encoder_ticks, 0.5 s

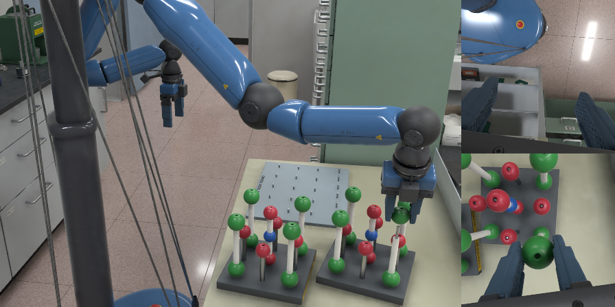R joints 50 44 57 16 -106 72, 497 -615 199, 14 25 -96, 88 -48 0, 37. L joints 0 -39 144 0 -105 -33, 196 216 148, 0 0 -100, 54 84 0, 94. Torso joints 785. Base. Camera -114 -1432 761, 27 87 -41, 96 -29 0
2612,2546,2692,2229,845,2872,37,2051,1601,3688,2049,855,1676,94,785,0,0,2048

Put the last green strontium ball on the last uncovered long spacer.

2614,2544,2677,2228,861,2866,31,2051,1601,3688,2049,855,1676,94,785,0,0,2048
